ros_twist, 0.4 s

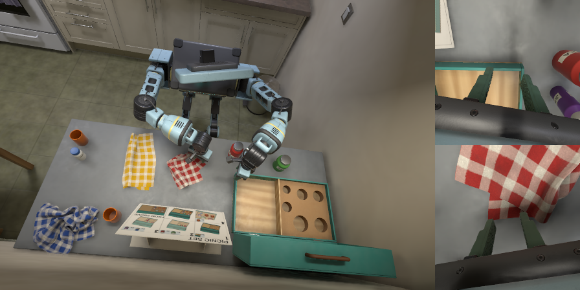R 553 21 55, 0 -1 -100, -40 -91 1, 40. L 647 209 161, 4 -13 -99, -97 24 -7, 46. Base. Camera 973 3 1111, -44 10 -90, -6 99 13

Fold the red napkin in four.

right_twist: {linear: {x: 0.006, y: 0.030, z: -0.068}, angular: {x: 0.00, y: 0.00, z: -0.20}}
right_gripper: {position: 0.040}
left_twist: {linear: {x: 0.000, y: 0.000, z: 0.000}, angular: {x: 0.00, y: 0.00, z: 0.00}}
left_gripper: {position: 0.046}
cmd_vel: {linear: {x: 0.000, y: 0.000}, angular: {z: 0.000}}
